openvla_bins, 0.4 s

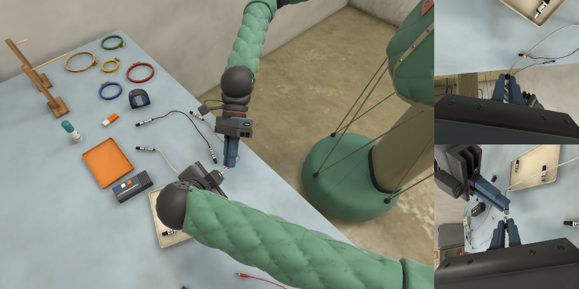R 33 47 685, -9 99 11, -51 -15 85, 9. L -1 86 670, 33 -13 94, -63 -77 11, 10. Camera 1527, -3 -54 -84

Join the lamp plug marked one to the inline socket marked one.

126 135 127 121 147 119 0 126 132 124 129 118 139 0
